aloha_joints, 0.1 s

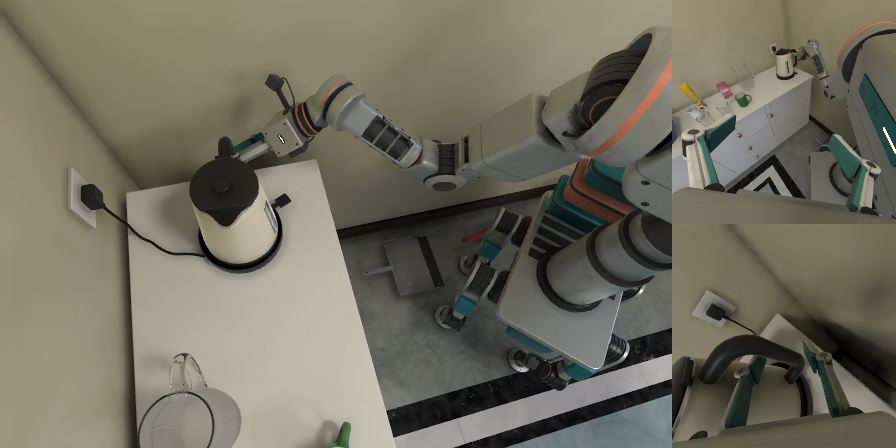R joints 9 25 61 110 43 -93 -120, 382 -862 920, 51 -65 -56, -84 -25 -48, 64. L joints 75 35 -12 141 -106 109 -29, 319 97 1237, 18 -83 -52, -96 -2 -29, 144. Torso joints 254. Camera 693 -473 1621, -39 -16 -91, -51 86 6
[1.314, 0.616, -0.203, 2.462, -1.856, 1.909, -0.505, 1.00, 0.151, 0.444, 1.064, 1.922, 0.742, -1.631, -2.095, 0.45, 0.254]

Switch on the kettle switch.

[1.318, 0.615, -0.203, 2.461, -1.855, 1.910, -0.504, 1.00, 0.155, 0.406, 1.095, 2.070, 0.805, -1.803, -2.038, 0.43, 0.253]
